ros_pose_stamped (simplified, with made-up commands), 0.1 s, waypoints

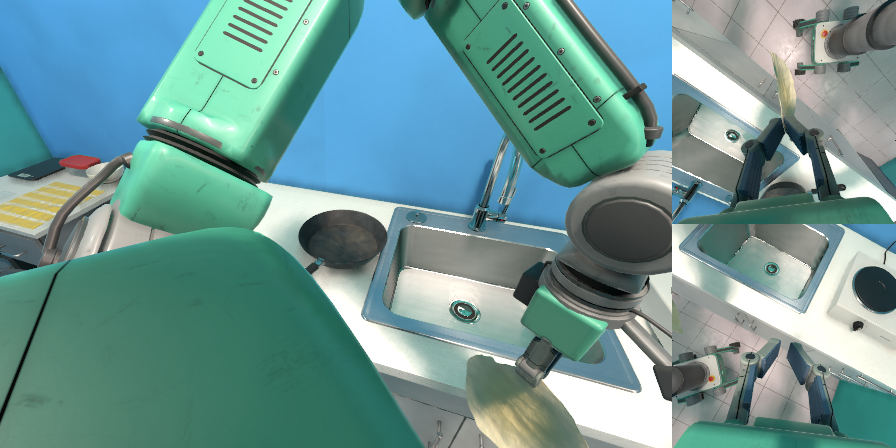R 552 -38 1179, 27 53 -80, 89 -46 0, 12. L 364 147 1149, 2 -1 -100, -99 -14 -1, 3. Base. Head 64 35. Camera 83 78 1485, 35 74 -58, 90 -43 0
right_pose: {position: {x: 0.5519, y: -0.0378, z: 1.1792}, orientation: {x: -0.810, y: -0.493, z: -0.270, w: 0.165}}
right_gripper: {position: 0.0119}
left_pose: {position: {x: 0.3642, y: 0.1469, z: 1.1492}, orientation: {x: -0.754, y: 0.656, z: -0.008, w: 0.002}}
left_gripper: {position: 0.0026}
base: {forward: 0.0000, left: 0.0000, turn_left: 0.000}
head: {pan: 1.123, tilt: 0.617}

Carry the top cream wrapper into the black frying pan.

right_pose: {position: {x: 0.5520, y: -0.0369, z: 1.1789}, orientation: {x: -0.810, y: -0.494, z: -0.270, w: 0.166}}
left_pose: {position: {x: 0.3626, y: 0.2260, z: 1.1486}, orientation: {x: -0.754, y: 0.657, z: -0.006, w: 0.006}}
left_gripper: {position: 0.0001}
base: {forward: 0.0002, left: -0.0001, turn_left: -0.001}
head: {pan: 1.112, tilt: 0.619}
